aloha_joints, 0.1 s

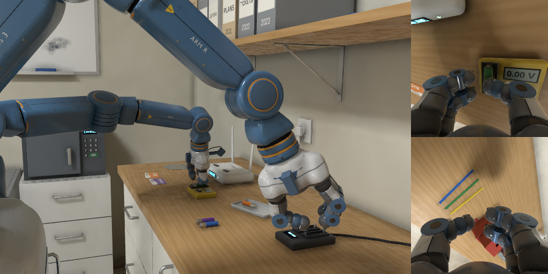R joints -12 32 -28 98 -13 21 33, 587 -304 169, 46 -11 -88, 71 -55 44, 14, tips 0 -19 108, 15 17 110, -15 18 110. L joints 30 74 47 34 95 -75 -88, 652 444 50, 9 33 -94, 2 -95 -33, 10, tips 0 17 108, 15 -16 110, -15 -16 110. Torso joints 195. Camera 219 -815 387, 34 93 -15, 94 -34 1
[0.519, 1.298, 0.815, 0.594, 1.660, -1.303, -1.529, 0.09, 0.000, 0.017, 0.108, 0.015, -0.016, 0.110, -0.015, -0.016, 0.110, -0.209, 0.566, -0.494, 1.703, -0.232, 0.372, 0.573, 0.12, 0.000, -0.019, 0.108, 0.015, 0.017, 0.110, -0.015, 0.018, 0.110, 0.195]

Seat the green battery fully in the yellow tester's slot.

[0.521, 1.304, 0.814, 0.592, 1.658, -1.297, -1.528, 0.09, 0.000, 0.016, 0.108, 0.015, -0.016, 0.110, -0.015, -0.015, 0.109, -0.208, 0.567, -0.494, 1.701, -0.231, 0.373, 0.573, 0.13, 0.000, -0.019, 0.108, 0.015, 0.017, 0.111, -0.015, 0.018, 0.110, 0.195]
